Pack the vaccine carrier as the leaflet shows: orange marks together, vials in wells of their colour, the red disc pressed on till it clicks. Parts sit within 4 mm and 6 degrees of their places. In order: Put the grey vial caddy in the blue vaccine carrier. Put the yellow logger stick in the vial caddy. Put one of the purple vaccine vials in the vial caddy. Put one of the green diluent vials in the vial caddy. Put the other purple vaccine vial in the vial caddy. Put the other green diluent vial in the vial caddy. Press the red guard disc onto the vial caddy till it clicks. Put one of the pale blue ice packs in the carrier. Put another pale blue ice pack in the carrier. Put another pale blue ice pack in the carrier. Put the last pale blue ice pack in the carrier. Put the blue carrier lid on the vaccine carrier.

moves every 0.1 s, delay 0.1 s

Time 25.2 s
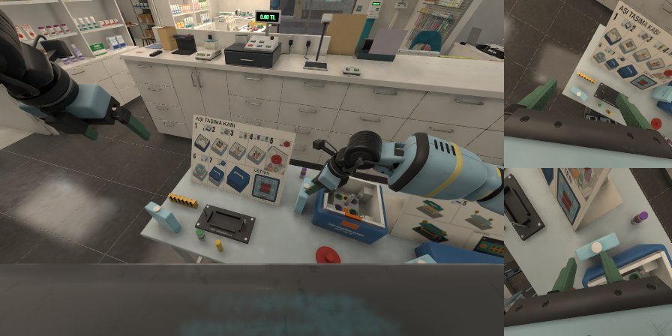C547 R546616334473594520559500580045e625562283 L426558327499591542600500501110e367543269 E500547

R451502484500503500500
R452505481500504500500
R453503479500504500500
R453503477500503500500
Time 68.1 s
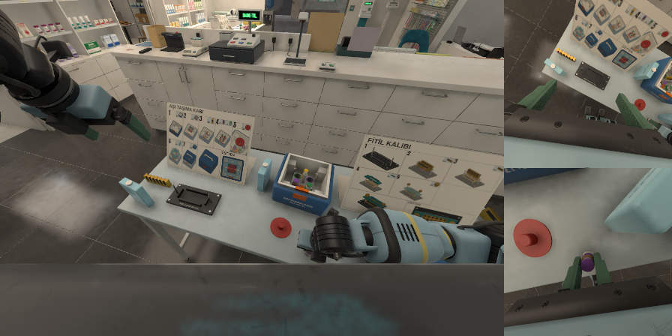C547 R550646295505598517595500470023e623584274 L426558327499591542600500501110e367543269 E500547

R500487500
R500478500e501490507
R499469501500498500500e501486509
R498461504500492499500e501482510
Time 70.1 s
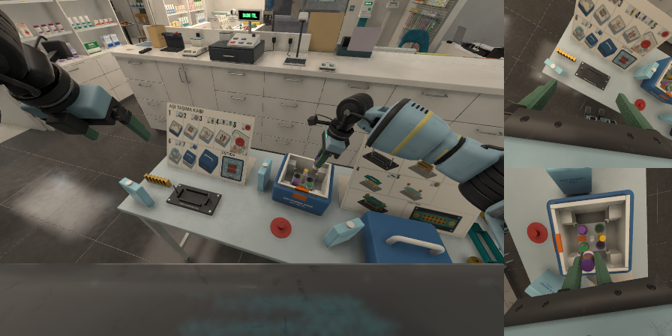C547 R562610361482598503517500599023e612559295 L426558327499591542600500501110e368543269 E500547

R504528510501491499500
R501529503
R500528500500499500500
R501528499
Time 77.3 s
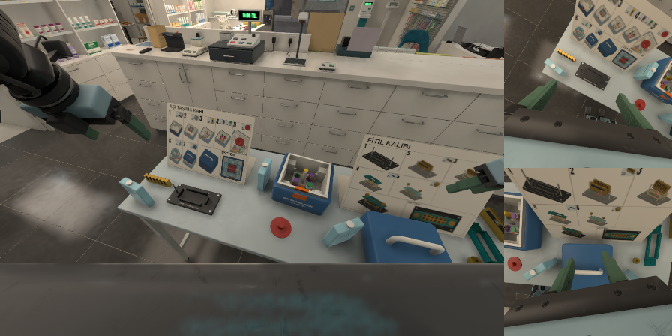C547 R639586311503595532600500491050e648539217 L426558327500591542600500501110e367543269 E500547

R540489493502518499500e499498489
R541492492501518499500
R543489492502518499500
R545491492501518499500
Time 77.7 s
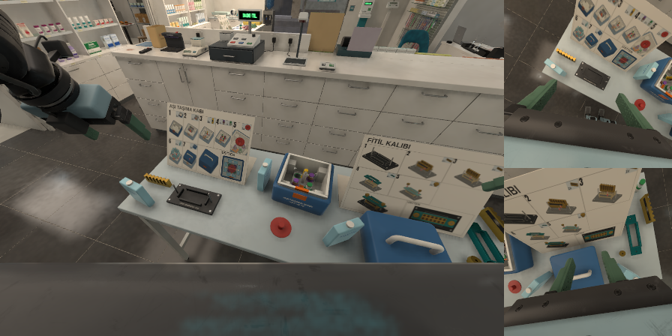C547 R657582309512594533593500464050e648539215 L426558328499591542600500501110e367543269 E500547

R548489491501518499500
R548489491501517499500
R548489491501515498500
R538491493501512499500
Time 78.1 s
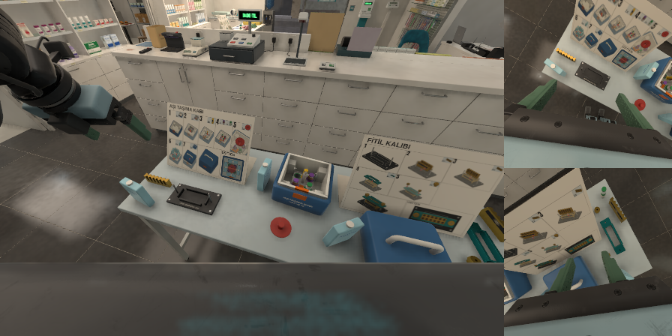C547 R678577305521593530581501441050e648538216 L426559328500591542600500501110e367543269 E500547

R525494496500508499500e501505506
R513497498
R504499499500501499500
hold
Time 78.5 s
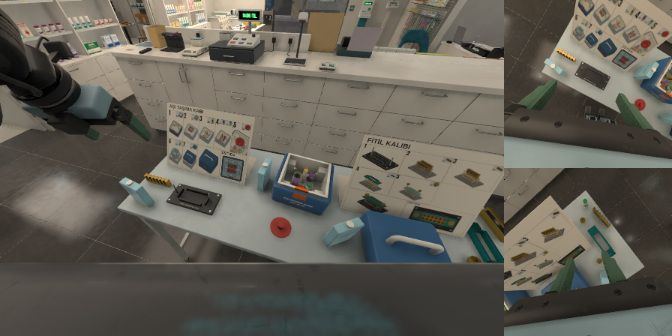C547 R688575303525593528575500433050e648539217 L426559328499591542600500501110e367543269 E500547

hold
hold
B500499501
B499496502
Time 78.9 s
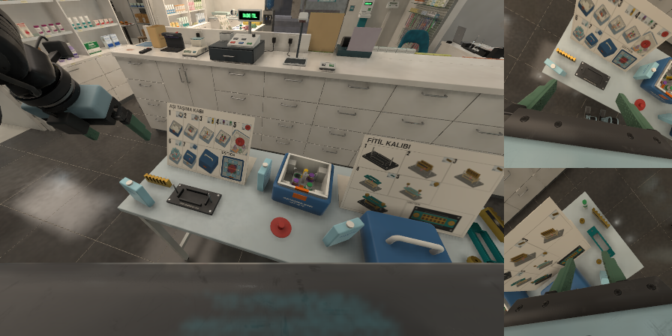C547 R688575303525593528574500433050e648539217 L426558328499591542600500501110e368543269 E500547

B498492504
B496489505
B495485507
B495482509
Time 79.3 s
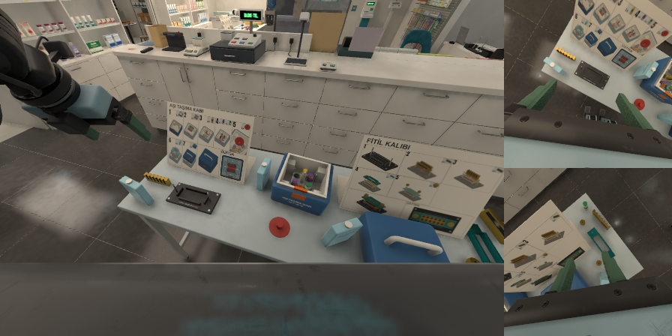C547 R688575303525593528574500433050e649539217 L426559328500591542600500501110e368543268 E500547

R501500500 B494479511
B493476512
B492473513
B492470515
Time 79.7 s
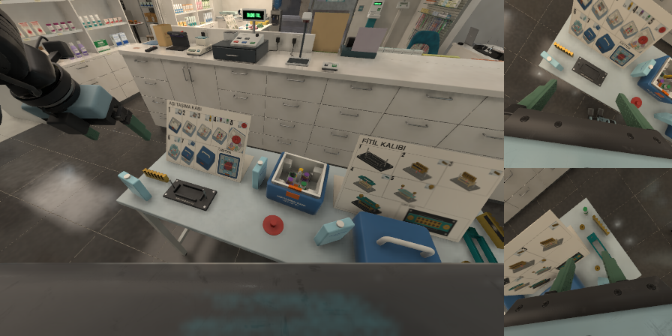C547 R688575303525593528574500433050e650539217 L426559328500591542600500501110e369543268 E500547

B491468516
B491467517
B490465517
B490464518
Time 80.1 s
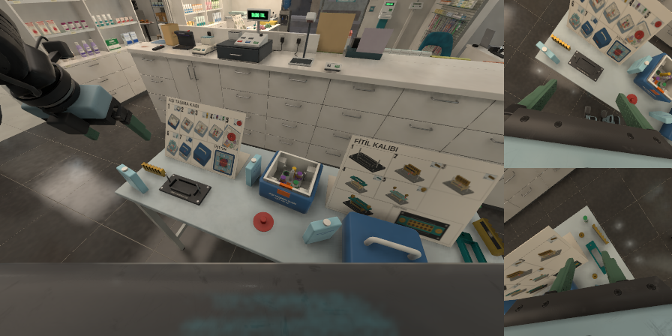C547 R688575303525593528574500433050e650539217 L426558328500591542600500501110e369543268 E500547

B490463519
B490462519
B489461519
B489462519
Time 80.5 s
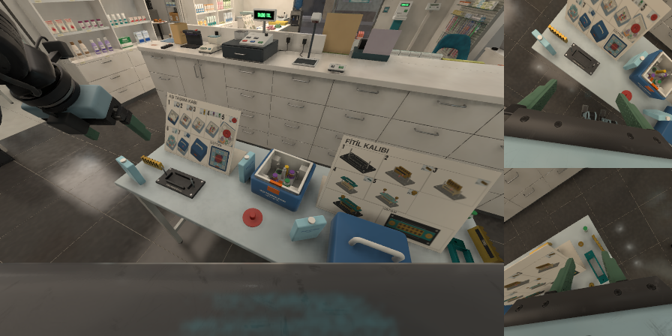C547 R688575303525593528574500433050e650539217 L426558328500591542600500501110e369543267 E500547

B489462519
B490463519
B490464518
B490466517
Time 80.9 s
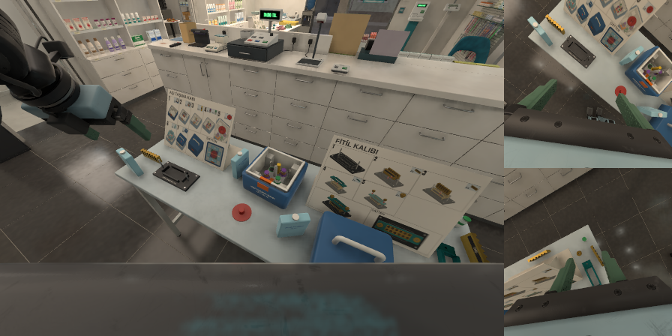C547 R688575303525593528574500433050e648539217 L426558328500591542600500501110e367543269 E500547

B491467516
B492469516
B492471515
B492474513
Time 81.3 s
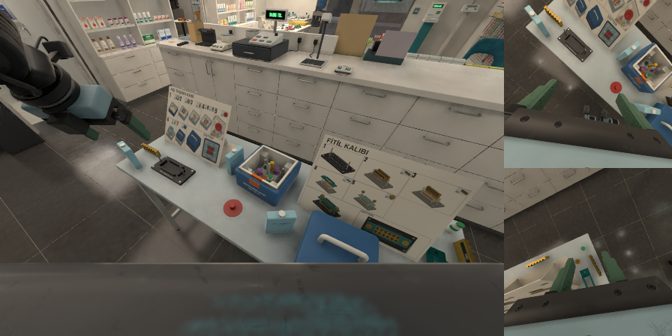C547 R688575303525593528574500433050e649539217 L426558328499591542600500501110e369543268 E500547

B493477511
B494480510
B495483508
B496487507
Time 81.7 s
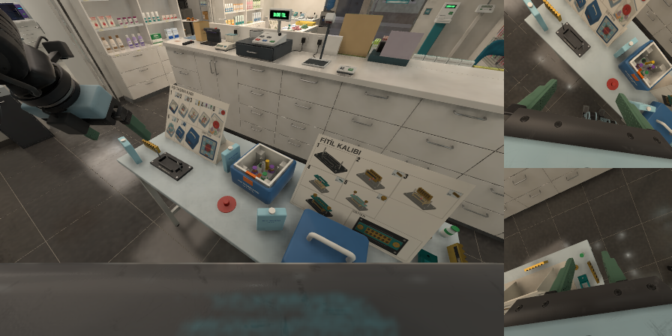C547 R688575303525593528574500433050e649539217 L426558328499591542600500501110e368543269 E500547

B497490505
B499494503
B500497501
hold
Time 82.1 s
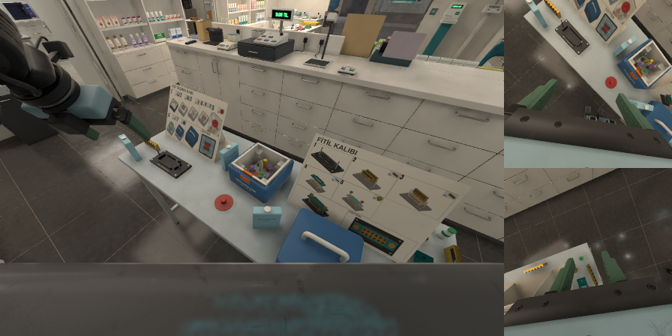C547 R688575303525593528574500433050e648539217 L426558328499591542600500501110e367543269 E500547

hold
hold
hold
hold
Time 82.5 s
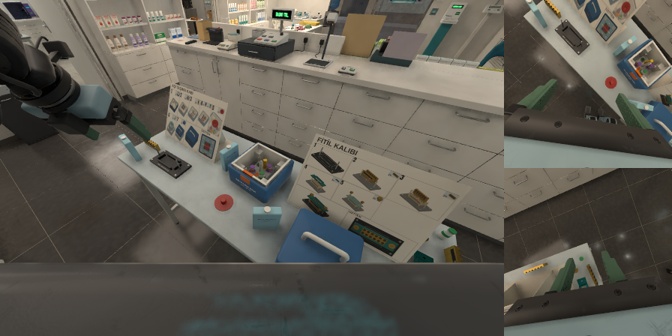C547 R688575303525593528574500433050e648539217 L426558328499591542600500501110e367543269 E500547

hold
R497506502
R493515504499499501500
R488528506497498503500
R485538509495498504500
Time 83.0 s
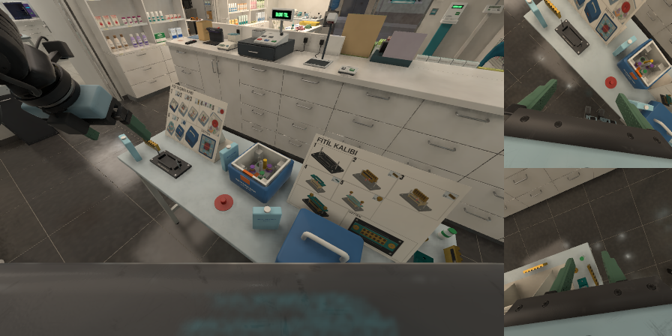C547 R686580304524593527575500434050e648539218 L426558328499591542600500501110e367543269 E500547

R483545510494498505500
R483547509493497506500
R485548507493497506500
R487549505493497506500
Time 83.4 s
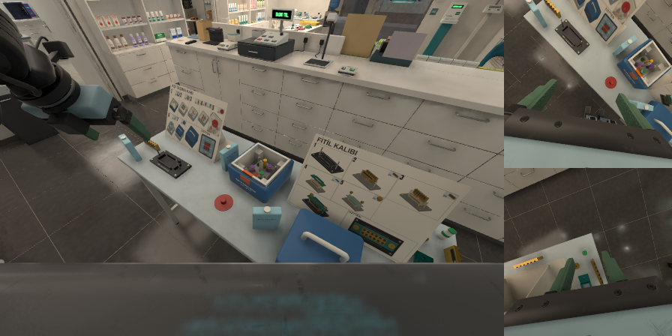C547 R678600308515597518578500437050e649542226 L426559328499591542600500501110e367543269 E500547

R489550504493496506500
R491549503493496506500
R493548502493497505500
R495545500494498504500
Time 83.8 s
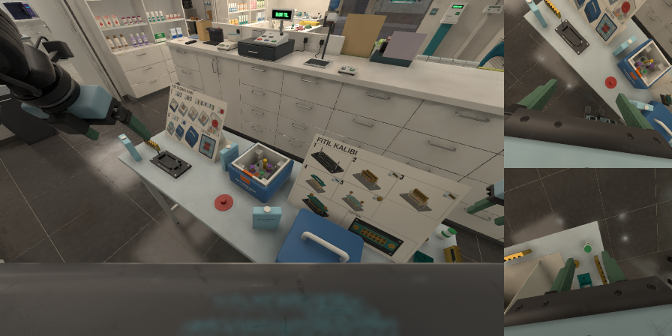C547 R674622310505600508581500441050e648548236 L426558328499591542600500501110e367543269 E500547

R498533500496499502500
R499520500498499501500
R499509500
hold
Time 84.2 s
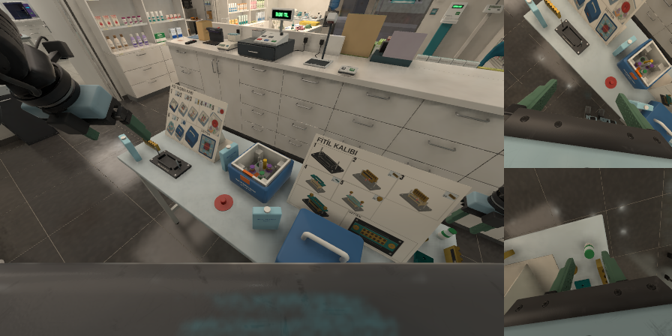C547 R673634310502600503582500443050e647552241 L426558328499591542600500501110e367543269 E500547

hold
hold
R501503499
R501507499
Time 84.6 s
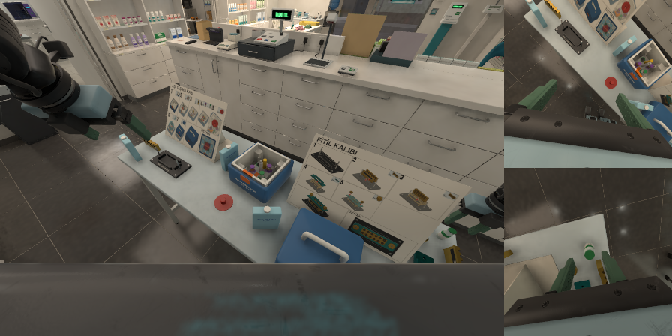C547 R673635310502600503582500443050e648552241 L426558328499591542600500501110e367543269 E500547

R500512499
R500517499
R500519499
R500518499
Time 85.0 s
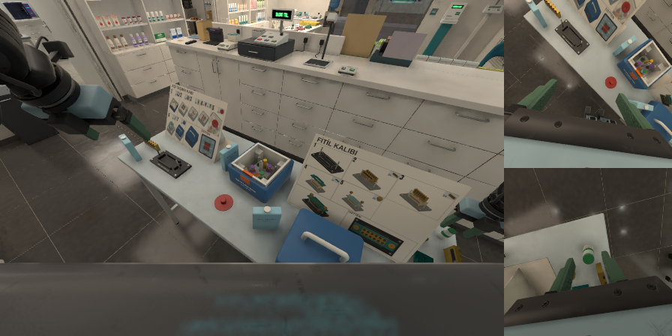C547 R673641310502600503582500443050e647554242 L426559328499591542600500501110e367543269 E500547

R500514499
R500509500
hold
hold
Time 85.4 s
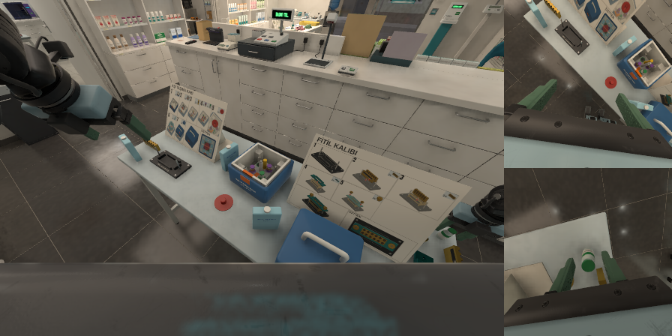C547 R673646310502600503582500443050e646557244 L426558328499591542600500501110e367543269 E500547

R500500500500500500468
hold
hold
hold
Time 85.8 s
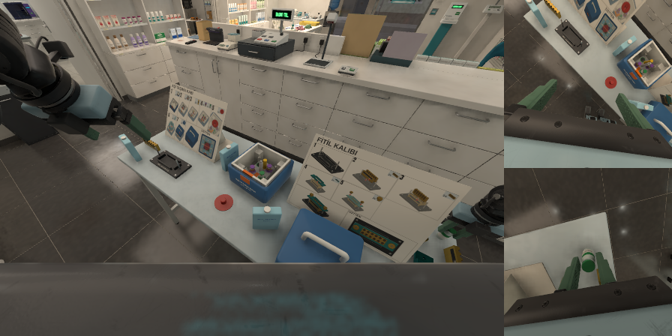C547 R673646310502600503582500443024e646557244 L426558328499591542600500501110e367543269 E500547

hold
hold
R500500500500500500494
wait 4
R500495500
R501488500
R501478500
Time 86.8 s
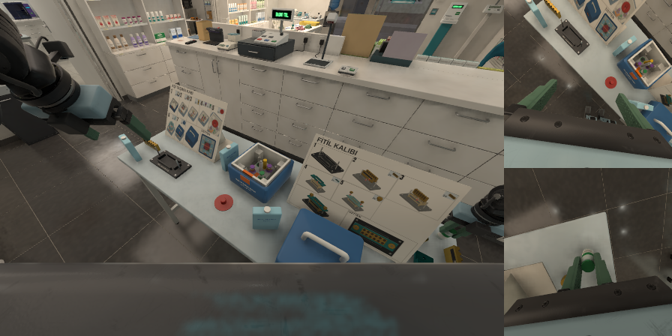C547 R673645310502600503582500443023e647555243 L426559328499591542600500501110e367543269 E500547

R500470500
R499462500500497500500
R499457500500494501500
R499453501500492501500
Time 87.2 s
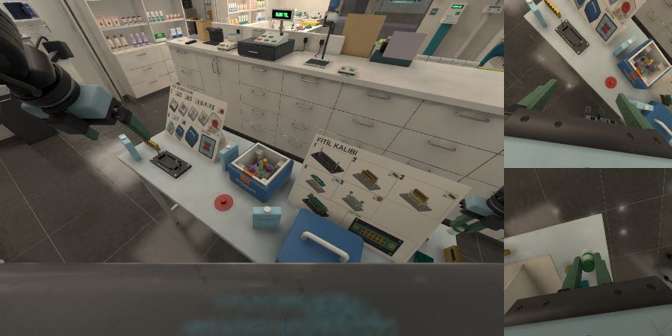C547 R673630310502600503584500446023e648550238 L426558328499591542600500501110e367543269 E500547

R498450502500490500500
R496448504500488500500
R494449505500487500500
R490451508499487500500
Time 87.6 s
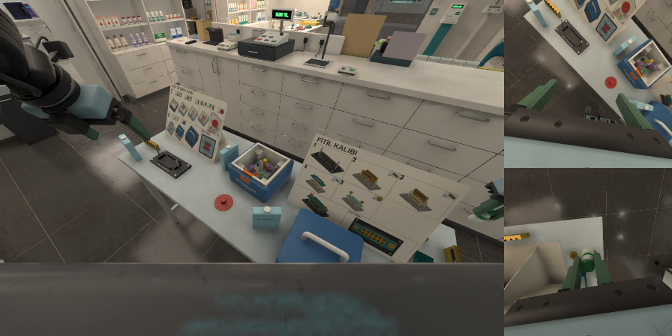C547 R672608311502600504592500460023e649546235 L426558328499591542600500501110e367543269 E500547

R485452512499487500500
R479457517500486500500
R473463521500485500500
R467472526500485500500e496500526
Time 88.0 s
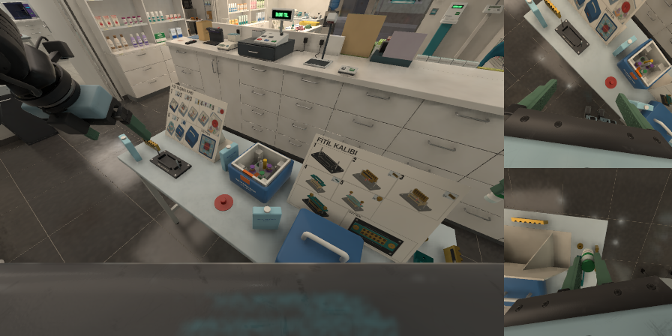C547 R665590315501600504597500477023e648546238 L426558328499591542600500501110e367543269 E500547

R462481529500485500500
R458488529500484500500
R456493526500483500500
R453494522500484500500
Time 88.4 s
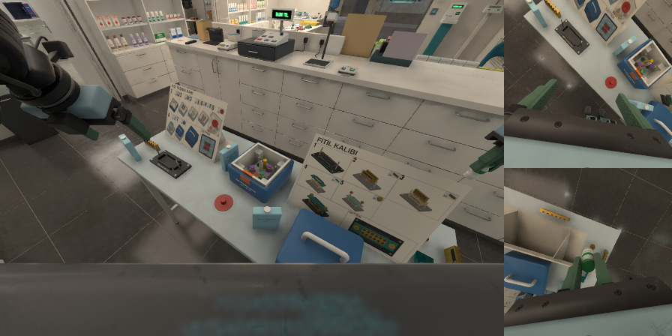C547 R647580328501600504600499505023e645546253 L426558327499591542600500501110e367543269 E500547

R452493518500484500500
R450493515500483500500
R449494511500484501500
R449495508500484501500
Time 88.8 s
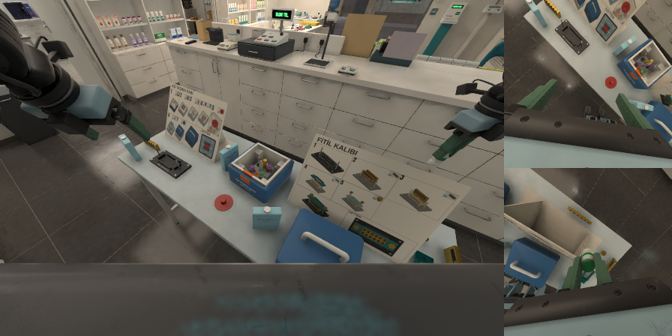C547 R625577336500600504595499530023e641547263 L426558327499591542600500501110e367543269 E500547

R448495506500484500500e490498520
R448495504500484500500
R448496502500485501500
R448498501500485501500e487494520
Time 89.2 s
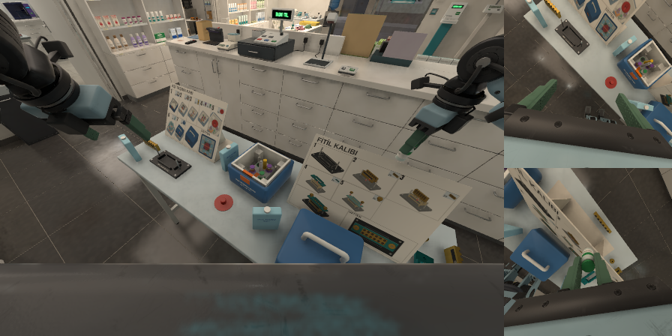C547 R602575337499600505585499552023e636547273 L426558327499591542600500501110e367543269 E500547

R448502500500485500500e485493521
R449508500500486500500e484499521
R451517500500487500500
R457526500500488501500
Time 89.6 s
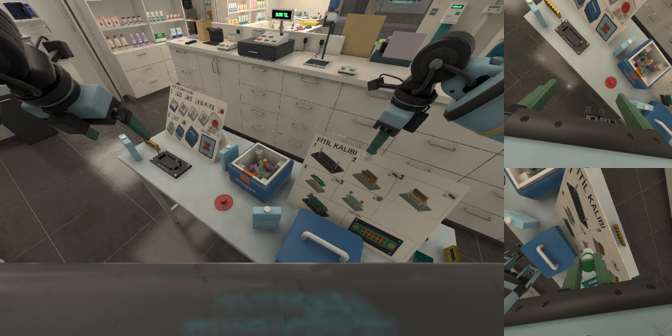C547 R579577338498600504572498569023e628546283 L426559328499591542600500501110e368543269 E500547

R465535500500488501500
R476542500500489500500
R485543500501491500500
R493533500500494501500
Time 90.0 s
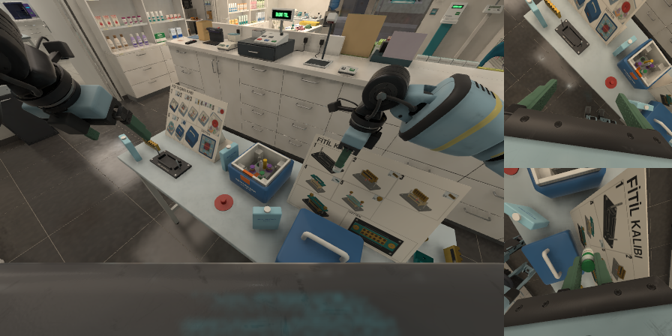C547 R566593338498600504559498581023e624554286 L426559328499591542600500501110e368543269 E500547

R498521500500496501500
R500510500
R500503499
hold
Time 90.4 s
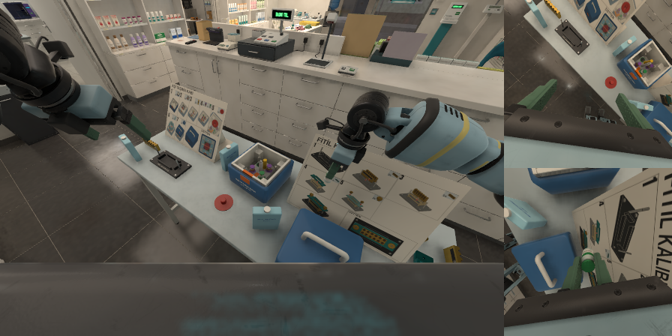C547 R564601338497600504555499584023e624556286 L426558328499591542600500501110e367543269 E500547

R500500500
hold
B501502499
B502505498
B503509496
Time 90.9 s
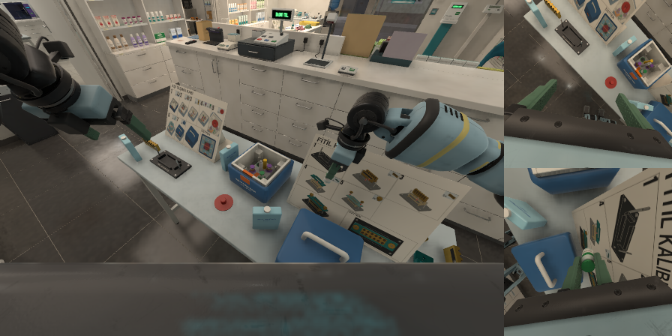C547 R564601338496600504555499584023e623557286 L426558328499591542600500501110e367543270 E500547

B504513494
B505516492
B506519491
B507522489
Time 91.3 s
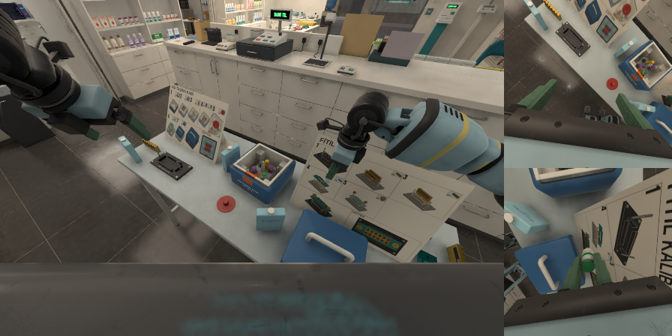C547 R564601338497600504555499584023e623556286 L426559328499591542600500501110e366543270 E500547

B508525488
B509527486
B510530485
B510532484
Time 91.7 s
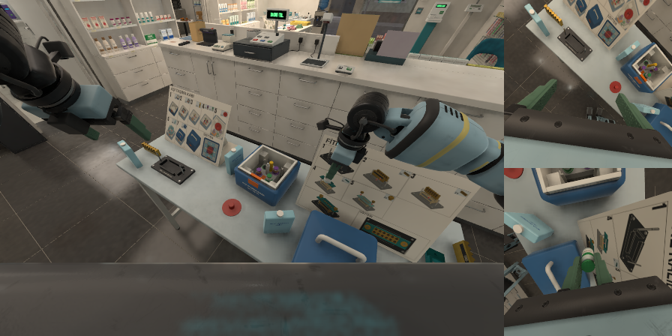C547 R564601338497600504555499584023e623557286 L426559328499591542600500501110e366543271 E500547

B511533484
B512535483
B512537482
B512537482
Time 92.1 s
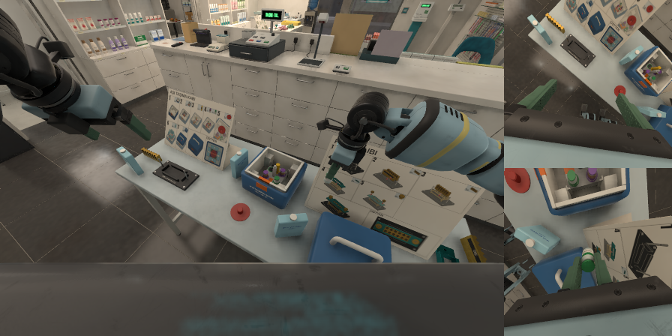C547 R564601338496600504555499584023e622556286 L426558328499591542600500501110e365543271 E500547

B513537482
B513538481
B512538481
B512537482
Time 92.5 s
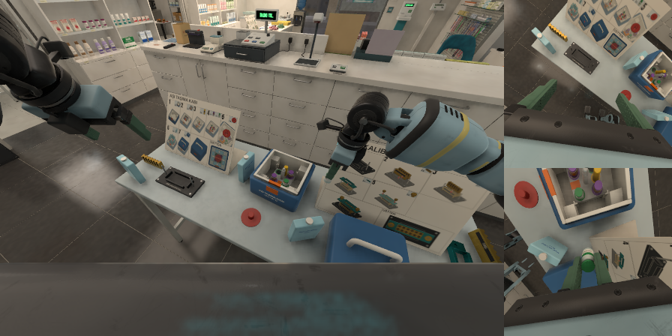C547 R564601338497600504555499584023e622556286 L426558328499591542600500501110e366543271 E500547

B512536483
B512536483
B511534483
B511532484
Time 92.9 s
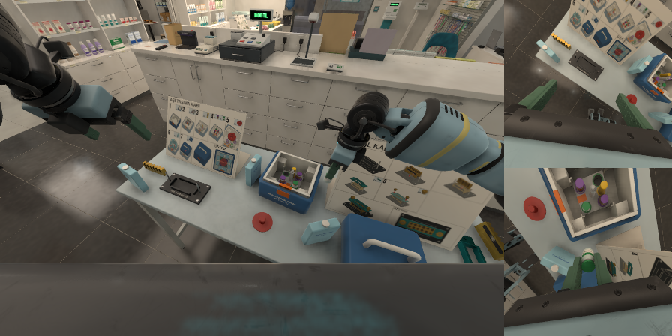C547 R564601338497600504555499584023e623556286 L426559328499591542600500501110e366543271 E500547

B510530485
B509527487
B508525488
B507522489
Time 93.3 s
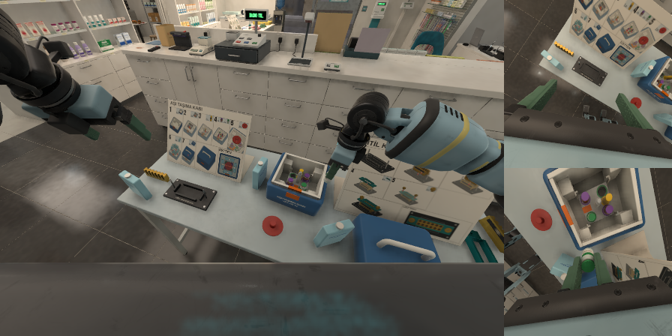C547 R564601338497600504555499584023e623556286 L426559328500591542600500501110e367543270 E500547

B506519490
B505516492
B504512494
B503509496
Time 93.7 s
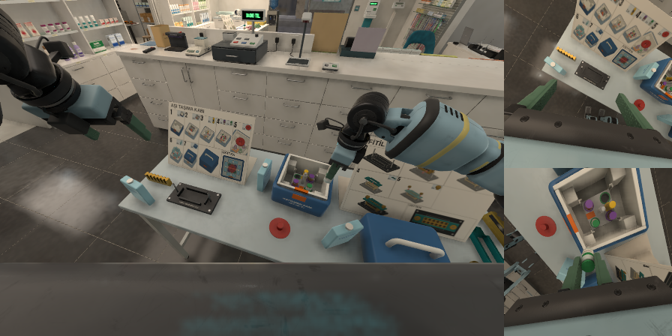C547 R564601338497600504555499584023e624556286 L426559328500591542600500501110e367543270 E500547

B502505498
hold
hold
R501500501
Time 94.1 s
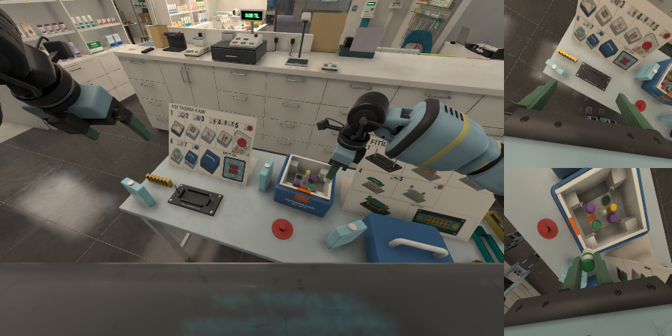C547 R564601338497600504555499584023e624556286 L426559328500591542600500501110e368543269 E500547

R498500507
R494501516
R490504529
R486506541
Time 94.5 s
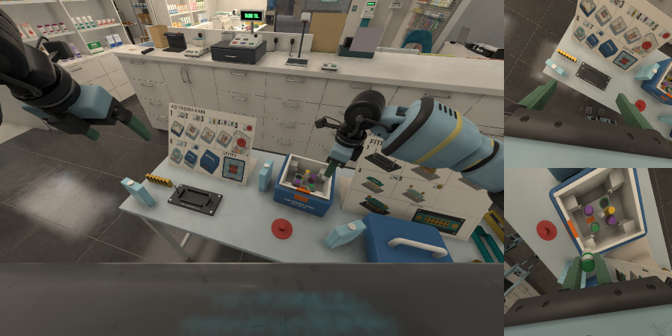C547 R563602343497600503555499584023e619557291 L426559328499591542600500501110e367543269 E500547

R484509547
R484513547
R487518541
R490523532
